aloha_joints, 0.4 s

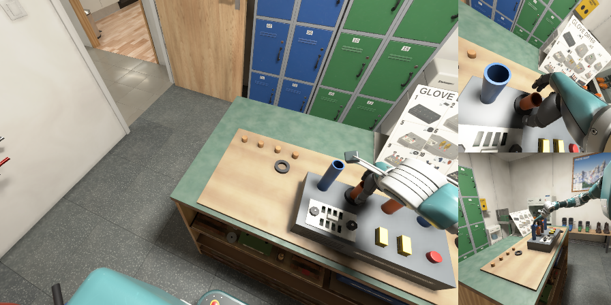R joints 60 60 -75 117 36 -75 77, 530 -209 137, 0 2 -100, 96 -26 0, 67, tips 15 6 124, 24 87 125, 6 88 126, -10 41 61, -22 40 55. Torso joints 808. Base. Camera 122 25 663, 56 25 -79, 40 -92 0
[1.043, 1.042, -1.305, 2.038, 0.626, -1.311, 1.347, 0.69, 0.015, 0.006, 0.124, 0.024, 0.087, 0.125, 0.006, 0.088, 0.126, -0.010, 0.041, 0.061, -0.022, 0.040, 0.055, 0.808, 0.000, 0.000, 0.000]

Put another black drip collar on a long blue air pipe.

[1.061, 1.045, -1.288, 2.047, 0.656, -1.334, 1.331, 0.70, 0.015, 0.006, 0.124, 0.024, 0.088, 0.125, 0.006, 0.088, 0.126, -0.010, 0.039, 0.065, -0.021, 0.039, 0.059, 0.808, 0.000, 0.000, 0.000]
